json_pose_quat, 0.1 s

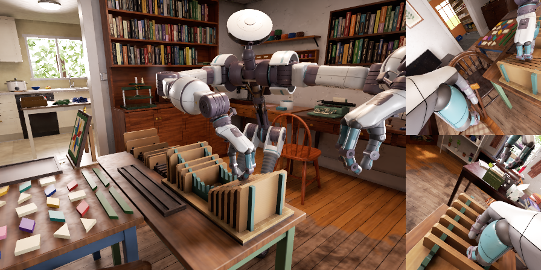R 737 277 144, -2 -5 -100, 23 97 -6, 18, tips 20 40 153, 30 78 155, 6 78 154. L 805 616 280, 0 0 -100, -76 65 0, 17, tips 19 -40 153, 30 -78 155, 6 -78 155. Base. Camera 1430 637 487, -77 -58 -26, -59 80 -1
{"right": {"position": [0.737, 0.277, 0.144], "rotation": [0.009, -0.118, -0.993, 0.027], "gripper": 0.018, "thumb": [0.020, 0.040, 0.153], "index": [0.030, 0.078, 0.155], "middle": [0.006, 0.078, 0.154]}, "left": {"position": [0.805, 0.616, 0.280], "rotation": [0.001, 0.420, -0.908, -0.001], "gripper": 0.017, "thumb": [0.019, -0.040, 0.153], "index": [0.030, -0.078, 0.155], "middle": [0.006, -0.078, 0.155]}, "base": [0.000, 0.000, 0.000]}

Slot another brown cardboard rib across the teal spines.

{"right": {"position": [0.737, 0.272, 0.162], "gripper": 0.017, "thumb": [0.019, 0.040, 0.153], "middle": [0.006, 0.078, 0.155]}}
